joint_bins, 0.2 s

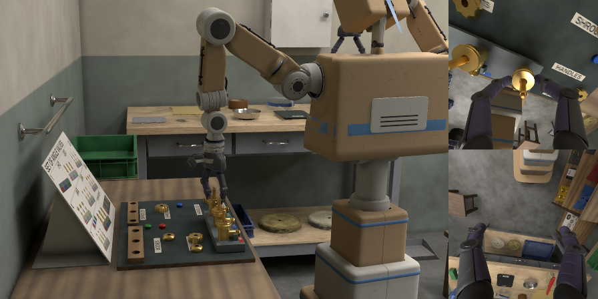R joints 156 -13 -146 64 -63 85 63, 393 -114 452, 0 0 -100, 0 100 0, 126, tips 0 -74 146, 0 74 147. L joints 11 129 -92 137 -9 -7 -72, 27 520 86, 0 0 -100, 95 30 0, 36, tips 0 27 146, 0 -26 146. Torso joints 517. Base. Camera -1484 967 609, 93 -29 -23, -30 -95 1

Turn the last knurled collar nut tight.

128 128 128 128 128 128 128 255 128 128 128 128 128 128 127 128 129 128 129 127 44 42 128 127 128 128 129 127 128 128 128 128
